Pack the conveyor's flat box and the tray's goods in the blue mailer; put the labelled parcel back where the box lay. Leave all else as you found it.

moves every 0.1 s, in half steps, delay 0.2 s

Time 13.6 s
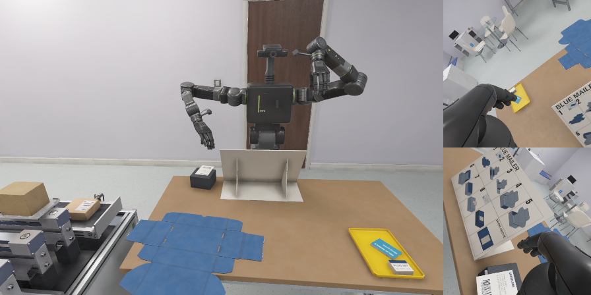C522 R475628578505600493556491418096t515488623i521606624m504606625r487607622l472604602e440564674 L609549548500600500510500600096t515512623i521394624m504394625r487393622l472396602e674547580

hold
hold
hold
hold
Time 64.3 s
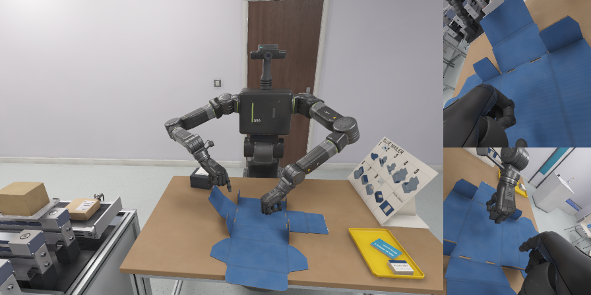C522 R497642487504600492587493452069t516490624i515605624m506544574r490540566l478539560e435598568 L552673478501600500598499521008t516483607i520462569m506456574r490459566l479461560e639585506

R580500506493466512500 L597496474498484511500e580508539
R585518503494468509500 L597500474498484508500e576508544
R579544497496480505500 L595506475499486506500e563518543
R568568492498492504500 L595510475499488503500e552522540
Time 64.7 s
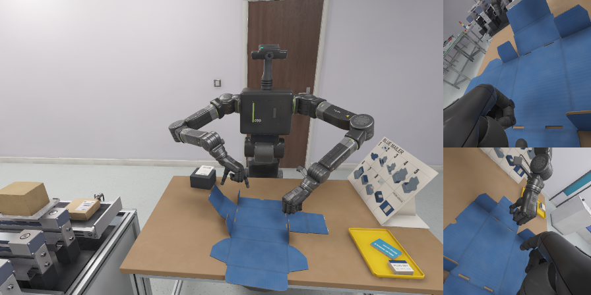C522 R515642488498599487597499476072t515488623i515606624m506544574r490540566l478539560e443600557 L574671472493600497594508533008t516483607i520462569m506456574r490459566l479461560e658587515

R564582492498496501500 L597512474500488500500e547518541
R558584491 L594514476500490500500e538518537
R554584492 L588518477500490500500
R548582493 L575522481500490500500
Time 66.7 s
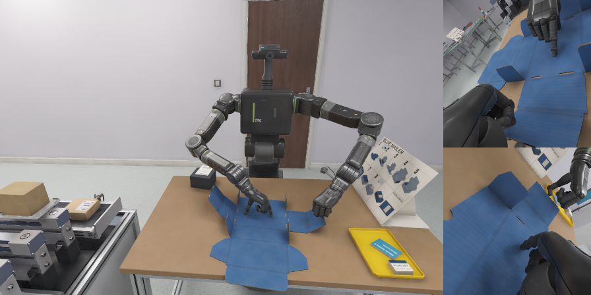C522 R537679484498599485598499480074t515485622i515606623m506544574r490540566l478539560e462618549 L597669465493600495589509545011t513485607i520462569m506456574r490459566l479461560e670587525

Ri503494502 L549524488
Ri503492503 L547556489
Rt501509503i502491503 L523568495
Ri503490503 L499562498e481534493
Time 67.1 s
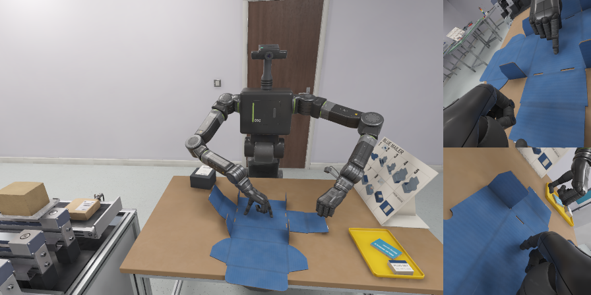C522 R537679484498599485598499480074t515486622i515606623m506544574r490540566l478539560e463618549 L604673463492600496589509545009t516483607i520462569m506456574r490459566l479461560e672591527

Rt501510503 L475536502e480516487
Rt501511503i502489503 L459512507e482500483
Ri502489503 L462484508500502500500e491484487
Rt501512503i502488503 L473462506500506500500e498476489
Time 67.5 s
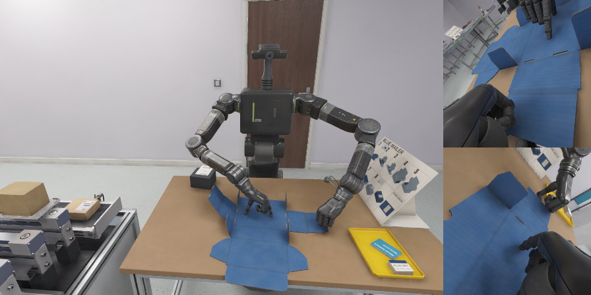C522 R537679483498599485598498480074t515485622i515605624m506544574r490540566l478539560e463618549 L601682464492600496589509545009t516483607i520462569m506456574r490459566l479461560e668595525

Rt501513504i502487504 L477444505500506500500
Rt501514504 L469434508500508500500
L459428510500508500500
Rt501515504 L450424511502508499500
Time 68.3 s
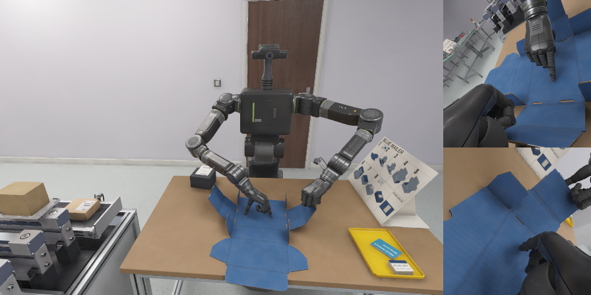C522 R537679484498599485598498480073t515486622i515604624m506544574r490540566l478539560e463618549 L583656468491600496594509534009t516483607i520462569m506456574r490459566l479461560e666580520

Rt501517504i502488503 L420464516502508499500
Ri502487503 L423476516500508500500
L429488515500508500500e454488472
L439496513501506502500e456488476
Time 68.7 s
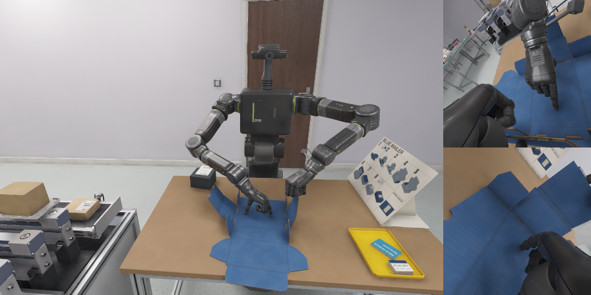C522 R537679484498599485598499480073t515486622i515605624m506544574r490540566l478539560e463618549 L566648472492600497596509528009t515483607i520462569m506456574r490459566l479461560e657575513

Rt501518505 L465500505e475498487
hold
L500502500500500500500
L500500500
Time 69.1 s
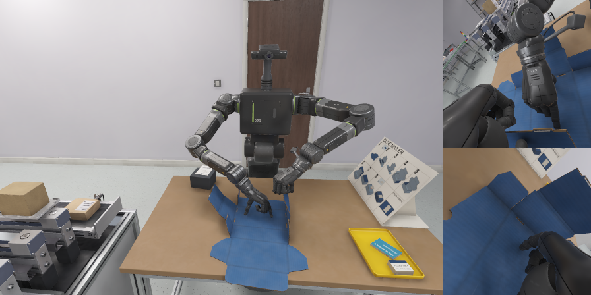C522 R537679484498599485598499480072t515487623i516605624m506544574r490540566l478539560e463618549 L557647474491600498596509525009t516483607i520462569m506456574r490459566l479461560e651574510

L499500498
Rt501518504
hold
hold
hold
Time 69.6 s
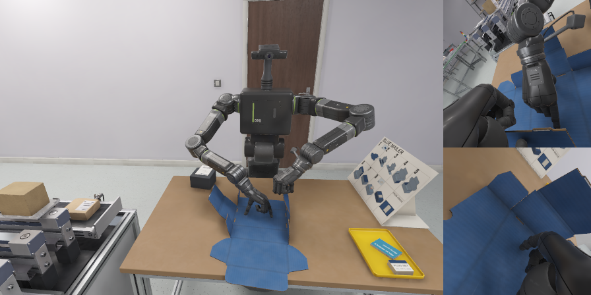C522 R537679484498599485598499480072t515487623i516605624m506544574r490540566l478539560e463618549 L557647474491600498596509525009t516483607i520462569m506456574r490459566l479461560e651574510

hold
hold
hold
hold
Rt501519505
hold
hold
hold
Rt500519504
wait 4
Rt501519504
hold
Ri501486503
hold
hold
Ri501486504 L537500491500498500500
L575502483500494500500
Rt501518504 L592508481500494500500
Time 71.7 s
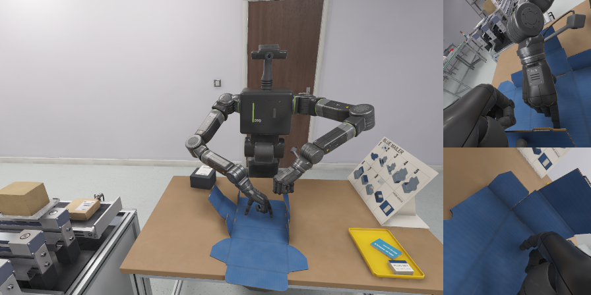C522 R537679484498599485598499480072t515488623i515605623m506544574r490540566l478539560e463618549 L557647474491600498596509525009t516483607i520462569m506456574r490459566l479461560e651574510

L590514481e554514537
L585520481
Rt501517504i502487503 L581522486
L562514515499506506500
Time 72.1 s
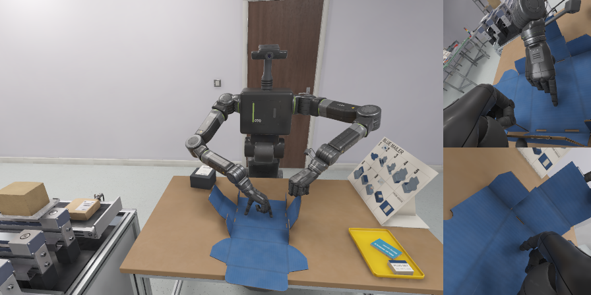C522 R537679484498599485598499480071t514488623i515604624m506544574r490540566l478539560e463618549 L578649470491600497595509528009t516483607i520462569m506456574r490459566l479461560e665578519

L539500546498512511500
Rt502517504 L515490576495518515500
Ri502487503 L496486590489520516500e547504555
L481496590474522507500e535494544
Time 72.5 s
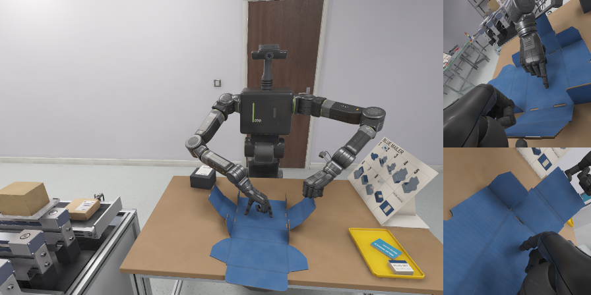C522 R537679484498599485598499480071t515488623i515604624m506544574r490540566l478539560e463618549 L590651476486599496596515522009t516483607i520462569m506456574r490459566l479461560e676582530

L471508580461520499500e523488528
Rt502516504 L470512557463514495500e507484507
L478512536471510495500e501498502
L480512525475508494500e502522506
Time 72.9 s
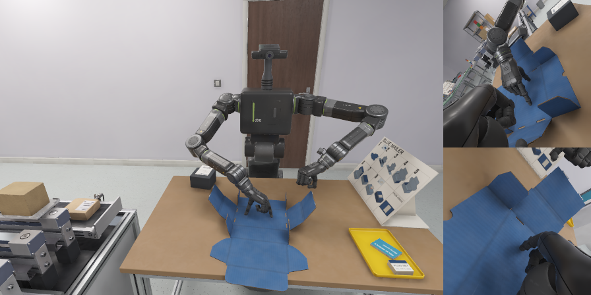C522 R537679484498599485598499480071t514488623i515604624m506544574r490540566l478539560e463618549 L586651494480595477598521503009t516483607i520462569m506456574r490459566l479461560e682580536

L482516523474508493500e503540512
L478516526469508492500e501554516
Rt502515504 L477518527464508492500e501562521
L475520528461508491500e496566519
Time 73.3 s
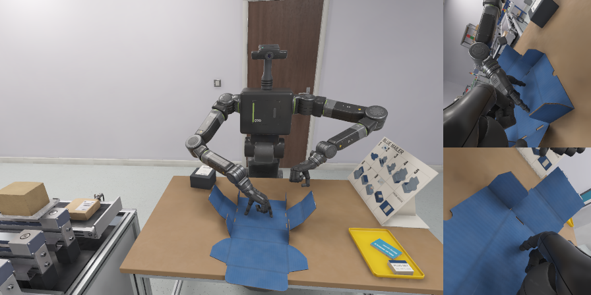C522 R537679484498599485598499480071t515488623i515604624m506544574r490540566l478539560e463618549 L582654500482590459598516493009t516483607i520462569m506456574r490459566l479461560e682587539

L473524532455510489500
Rt503515504 L471526533451510486500
Ri503487503 L479516523466506491500
Rt503514503 L491506508485502498500
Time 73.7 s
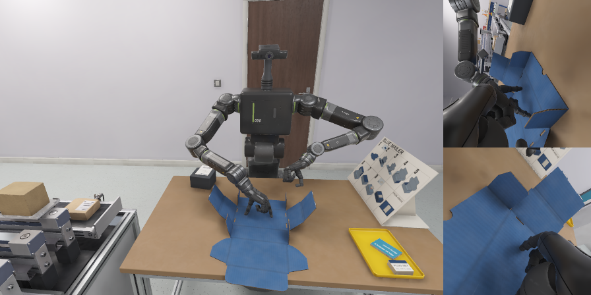C522 R537679484498599485598499480071t515488623i515604624m506544574r490540566l478539560e463618549 L577658506485577438598507484009t516483607i520462569m506456574r490459566l479461560e681599542

L496500498
hold
L498500497
hold
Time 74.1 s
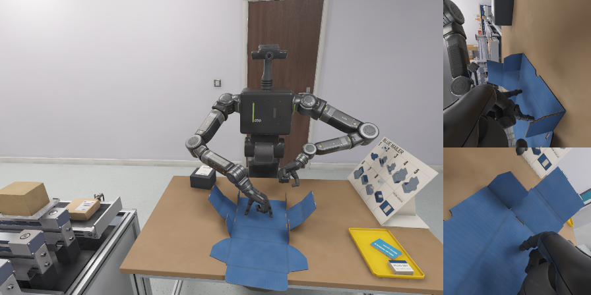C522 R537679484498599485598499480071t515487623i515604624m506544574r490540566l478539560e463618549 L574659508485566427598500481009t516483607i520462569m506456574r490459566l479461560e679606544

hold
L497502495
hold
hold
Rt502513503
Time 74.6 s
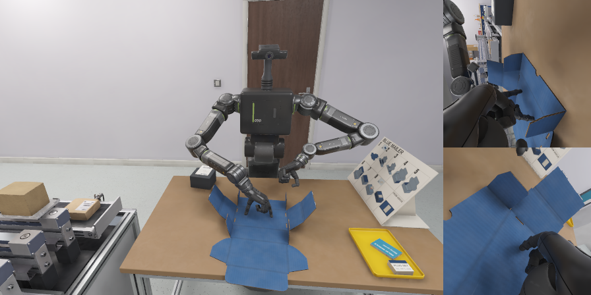C522 R537679483498599485598499480071t515487623i516604624m506544574r490540566l478539560e463618549 L574660508485566427598500481009t516483607i520462569m506456574r490459566l479461560e679606544

Rt502512503
Rt502511503
hold
Ri502488503 L497504495t501495500i502497526
L496514490496500500500i499487539
L497520488491500501500t501495500
Ri502488503 L497522488491500501500t500495499
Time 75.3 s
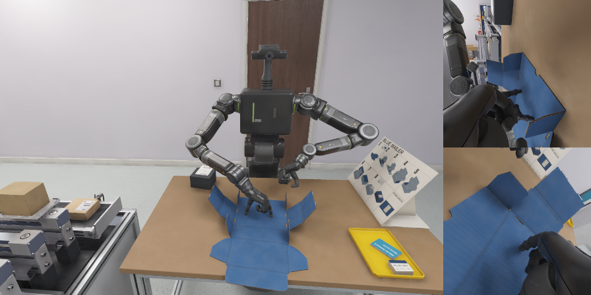C522 R537679483498599485598499480072t515487623i515603624m506544574r490540566l478539560e463618549 L574661507485565426598500481006t517479607i522460595m506456574r490459566l479461560e679607544

Rt502511503 L494522487491500501500t500495500
L494522487492502503500t501495500
L496522486492500503500t501495500
L498528482491500501500t500495500
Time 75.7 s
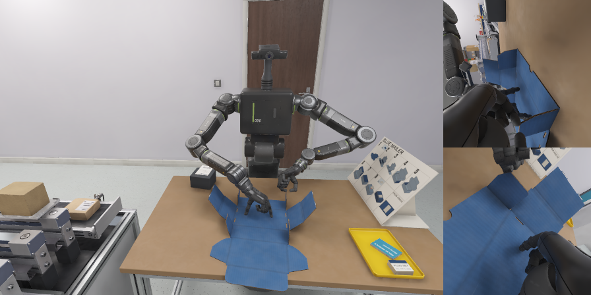C522 R537679484498599485598499480072t515487623i515603624m506544574r490540566l478539560e463618549 L573665505483560422598501480004t517473607i520452605m506456574r490459566l479461560e678611546

L496522486493500500500t500495500
Rt503510503 L497510492496500500500t500495499
L498502497t500495499
Lt500499500
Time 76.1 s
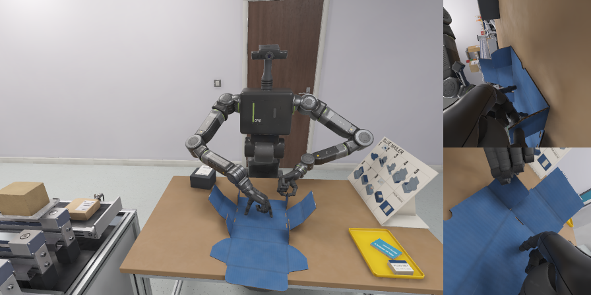C522 R537679484498599485598499480072t515487623i515603624m506544574r490540566l478539560e463618549 L573669503484556419598500480000t518467607i519450608m506456574r490459566l479461560e677615548

Lt500495498i501506497m500501499r500500499l500500499
Lt501489494i502511492m500500497r500500497l500500497
L498498497503500498500t502483490i503515488
L497494492512500497500m500500497r500500497l501500497
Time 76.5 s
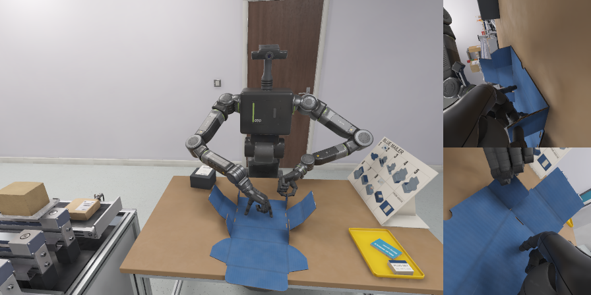C522 R537679484498599485598499480072t515487623i515603624m506544574r490540566l478539560e463618549 L573669503483555418598500480000t518465606i519451607m506456573r490459565l479461558e676615548

L496488483523500495500t502483490i503516488m500500497r500500497
L494486475536500494500m500500497r500500497l501499498
L492484469544500491500m500500497r500500497l500500498
L493486467546500490500
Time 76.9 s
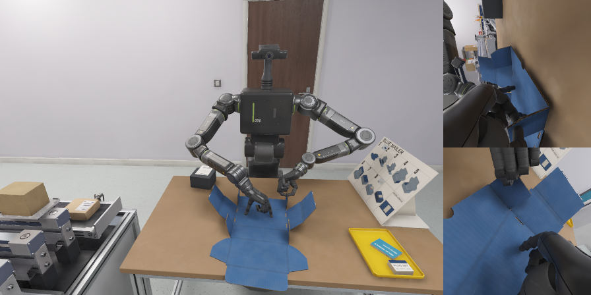C522 R537679484498599485598499480072t515487623i515603624m506544574r490540566l478539560e463618549 L572668501485569429598501480000t518464606i520451607m506456569r490460561l479460555e675608540

L494488464546500490500m500500497r500499497l500500498
L493492467541500490500e459412429
L494496468537500491500m500500497r500499498l500499498e454412435
Rt503509502 L495498470532500491500e455428448
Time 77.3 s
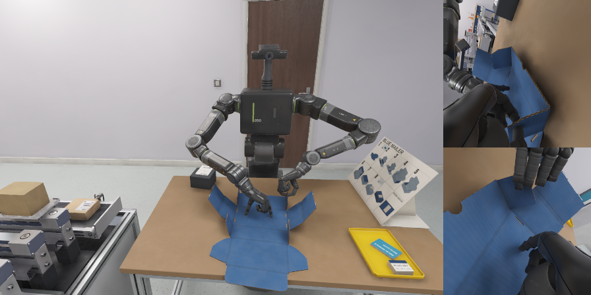C522 R537679483498599485598499480072t515487623i515603624m506544574r490540566l478539560e463618549 L571666496490589455598500480000t518464606i520451607m506456565r490459558l479460553e668591524

L497502469531498492500m500499498r500499499l500499499e459454462
Ri503488503 L497504466532498491500e464486473
L494508461541500490500e467526481
L491512460548500490500r499499499l500499499e458552482
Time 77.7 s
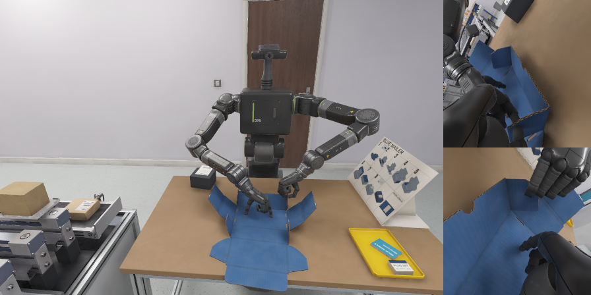C522 R537679483498599485598499480072t515487622i515603624m506544574r490540566l478539560e463618549 L571666492495596474598500480000t518464606i520451607m506455563r490458557l478459551e662581517

Rt503509502 L491518460555500489500
Rt503508502 L491522460557500490500
L492526465553500490500
L493528471546500490500
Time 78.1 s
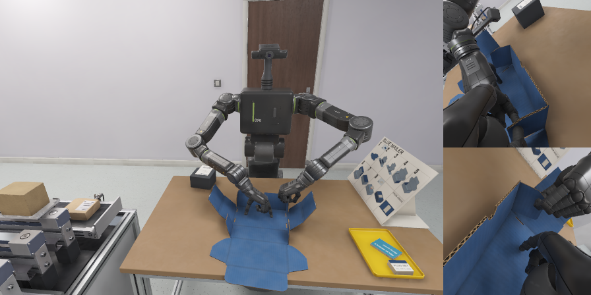C522 R537679483498599485598499480072t515487622i515603624m506544574r490540566l478539560e463618549 L569667486503599511598500480000t518464606i520451607m506455563r490457556l478458551e652588512

Rt503507502 L496526479540500491500
L498522485532500494500
Rt502507502 L497516492520500494500
hold
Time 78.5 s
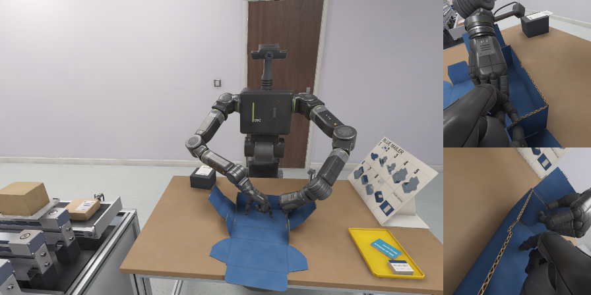C522 R537679483498599485598499480072t516487622i516603624m506544574r490540566l478539560e463618549 L568671481508589544598501481000t518465606i520451607m506455563r490457556l478458550e630599507

hold
Rt502507501
hold
Rt502506501
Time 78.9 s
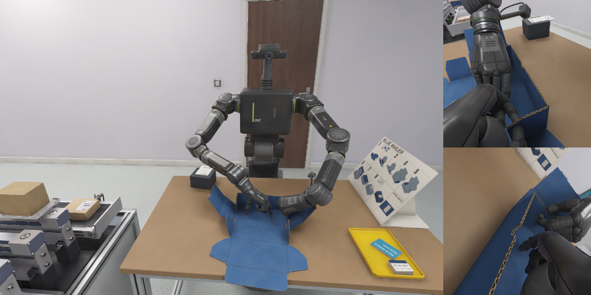C522 R537679483499599485598498480072t515486622i516603624m506544574r490540566l478539560e463618549 L568671480509588547598500481000t518464606i520451607m506455563r490457556l478458550e627600507

Ri502488503
L502504503494502502500t501489494i502510493
L505492511479502504500t500498499i500502499e559474503
Rt501506501 L507484522464500506500t500501500i500499500e591458509
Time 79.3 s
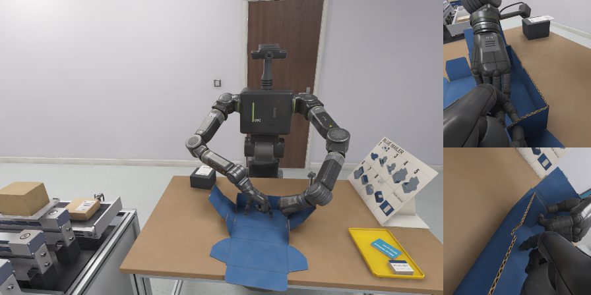C522 R537679483498599485598499480072t516486622i516604624m506544574r490540566l478539560e463618549 L568671480509588546598501480000t518465606i520451607m506455563r490457556l478458550e628600507

L509480530455498507500t500502500
L509480532449500509500t500503500i500498501
L507480533448500512500t500503501i500498501
L503472531455500512500t500507501i499490500m500501503r500501502l501501502
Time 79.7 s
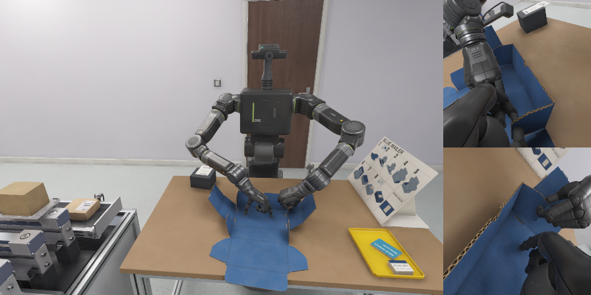C522 R537679483498599485598499480072t515486622i516604624m506544574r490540566l478539560e463618549 L569668485504599515598499480000t518467606i520449608m506455563r490457556l478458550e648590510

Ri502488503 L502454525469500508500t499510500i498484499m500501506r500501504l500501503e545456519
L499436513475500506500t499510500i498485500m500500506r501503505l501502506e533452515
L496420493471500507500t499504500m500500506r500501506l500501503e531446516
Ri502488503 L496424486473500506500t500499500m500500505l501502503
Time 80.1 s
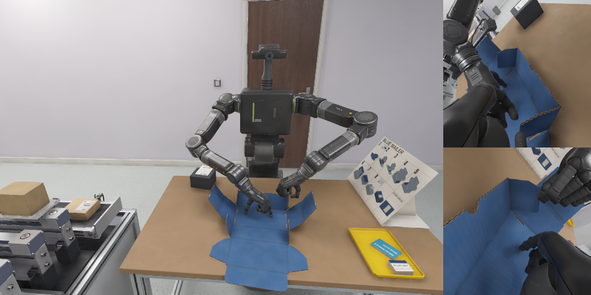C522 R537679483498599485598499480072t515486622i515604624m506544574r490540566l478539560e463618549 L570658489497599487598500480018t517477607i518434608m506456568r490459560l478460554e660581515

L497458492485500502500t500497500m500501504r500499503l501501503
L498488497r500500502
Lr500500502
Lm500500501l500500501
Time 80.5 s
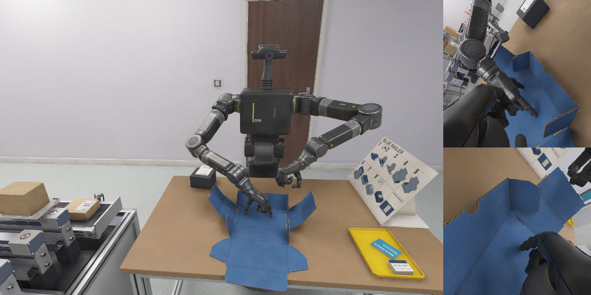C522 R537679483498599485598499480072t515486622i515604624m506544574r490540566l478539560e463618549 L569648487495596474598500480017t517476607i517431608m506457574r490459565l479461558e663575517

Ll500500501
L499500498t501502504i499496506m500500505r500501501
Lt501511513i499485514m499497520r500503512l501502505
Lt501524516i501472515m498477541r499492537l501499526
Lt498530511i503471508m498445543r496458553l497476546
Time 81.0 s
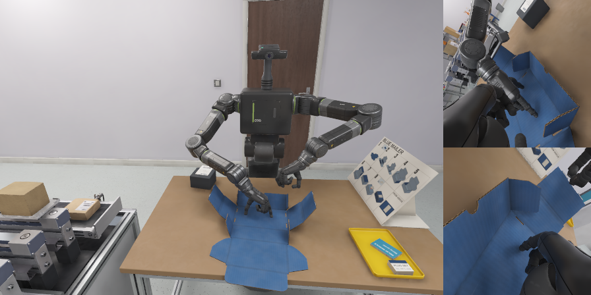C522 R537679483498599485598499480072t515486622i515604624m506544574r490540566l478539560e463618549 L569648487495597474598500480020t517477610i517427613m506457578r490460567l479461560e663575517

Lt500524503i505482501m499449526r498432538l490442538
Lt498512499m500467507l492439513
Lt498505499m500484500r500474499l498466497
Lr500493499l501488495
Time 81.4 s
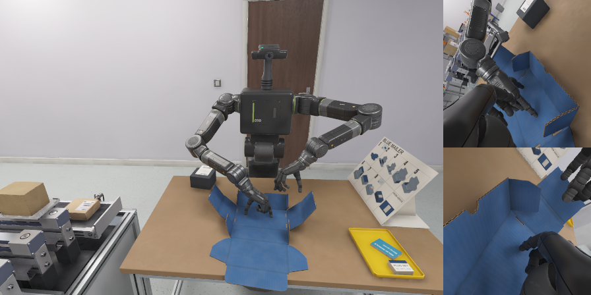C522 R537679483498599485598499480072t515486622i515604624m506544574r490540566l478539560e463618549 L569648487495597474598500480090t517508624i519395624m504410625r487421623l475435608e663575517

Ll501494497
hold
L498500497t500493502i500499500m500502500r500502500l500503502
L495498482t500490502i500502500m500505500r500505500l500504502
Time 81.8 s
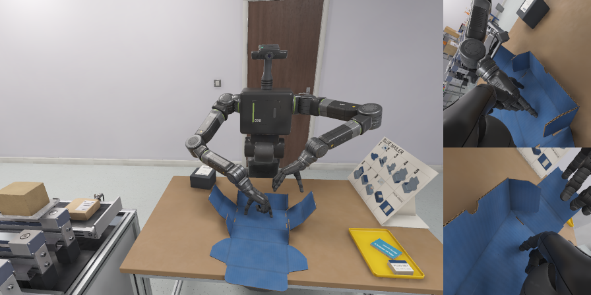C522 R537679483498599485598499480072t515486622i515604624m506544574r490540566l478539560e463618549 L569648487495597474598500480096t515512623i521399626m504394625r487394622l473400605e663575517

L492496465502500499500t500492501
Ri502488503 L489494457504500500500t500496500i500504500m500505500r500504500l500501501
L489494457504500500500t500497500i500504500m500505500r500504500l499500500
L491496456503500498500t500496500i500504500m500505500r500504500l500502501
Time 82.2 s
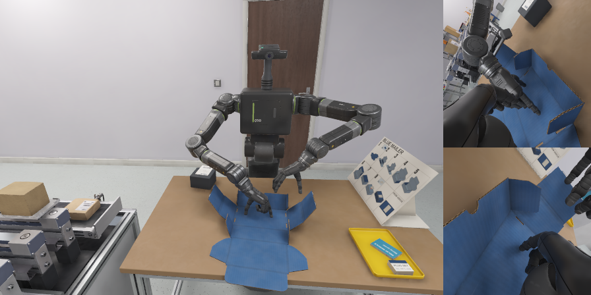C522 R537679483498599485598499480072t515486622i515604624m506544574r490540566l478539560e463618549 L568647482495597475598500480088t515503625i521401626m504399625r487398622l473401605e660576515

L489498457i500503500m500505500r500504500l500505502
L490500459502500499500t500497500i500503500m500505500r500504500l500505502
L493504459503500501500t500497500i500503500m500505500r500504500l500505502
L491506460t500497500i500503500m500505500r500504500l500505501e475508487
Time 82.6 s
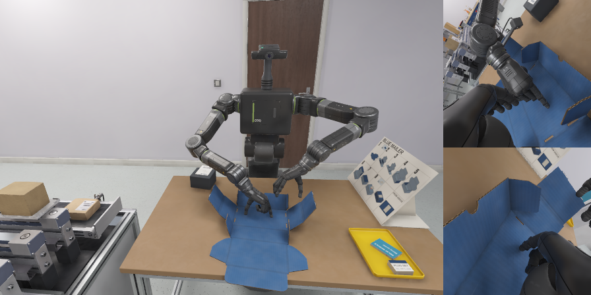C522 R537679483498599485598499480072t515486622i515604624m506544574r490540566l478539560e463618549 L567647474495597477598500480079t515499625i521406626m504404625r487403622l473405607e656578513

L491510463502500499500t500497500i500503500m500505500r500504500
L491512463t500497500i500503500m500505500r500504500l500503500
L493516467t500497500i500503500m500505500r500504500l500504500
L493518467t500497500i500503500m500505500r500504500
